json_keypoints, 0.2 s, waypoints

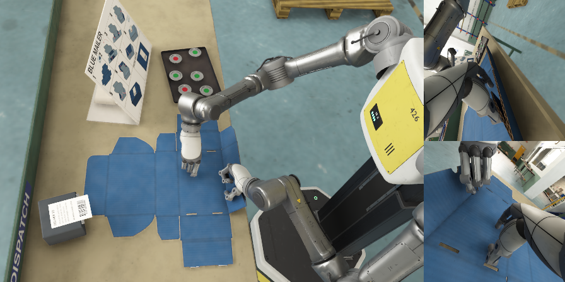R 603 -117 6, 1 1 -100, 7 100 1, 26, tips 15 21 122, 17 80 123, 7 47 80, -11 44 71. L 502 -23 31, 46 -5 -88, -4 100 -8, 26, tips 15 -21 122, 17 -81 123, 7 -47 81, -11 -43 72. Base. Camera 725 492 1141, -15 -52 -84, -99 10 11
{"right": {"points": [602.4, -118.1, 126.0, 601.8, -139.6, 5.7, 605.1, -93.4, 6.3], "thumb": [14.9, 21.2, 121.6], "index": [16.8, 80.4, 123.0], "middle": [6.7, 47.1, 80.4], "ring": [-10.8, 43.6, 71.4]}, "left": {"points": [446.7, -16.6, 136.7, 501.5, 0.3, 28.8, 503.2, -45.9, 32.3], "thumb": [14.9, -21.5, 122.3], "index": [16.8, -80.7, 123.4], "middle": [7.0, -47.3, 80.7], "ring": [-10.6, -43.5, 71.7]}, "base": [0.0, 0.0, 0.000]}

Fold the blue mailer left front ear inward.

{"right": {"points": [602.5, -117.3, 107.4, 600.7, -142.7, -12.6, 604.7, -91.6, -12.5], "thumb": [14.9, 21.2, 123.9], "index": [13.7, 91.8, 127.1], "middle": [6.7, 47.1, 80.7], "ring": [-10.8, 43.6, 71.5]}, "left": {"points": [468.6, 1.2, 154.3, 522.6, 17.7, 46.0, 524.7, -28.0, 49.8], "thumb": [15.5, -21.4, 122.3], "index": [16.6, -81.1, 122.9], "middle": [6.2, -47.2, 80.9], "ring": [-10.9, -43.5, 72.0]}}
